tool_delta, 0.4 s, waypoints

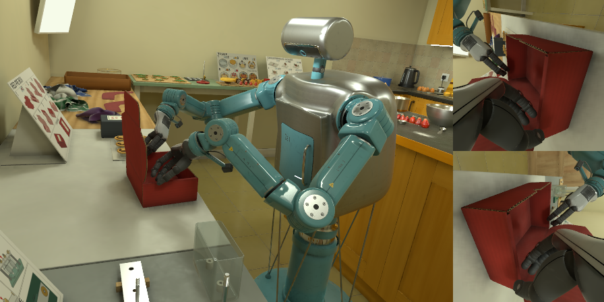R -240 374 1060, -67 70 -25, 40 6 -91, 21, tips 16 30 123, 20 66 124, 4 66 123. L -145 374 850, -63 70 -32, 41 -6 -91, 20, tips 17 -30 123, 22 -65 124, 4 -64 124. Base. Camera 458, 3 31 95, 100 -10 0

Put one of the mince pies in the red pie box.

R486497481498507502513t499491502i501506500m500505501 L486503480502506499514t498508501i499494500m500494501 B500500500
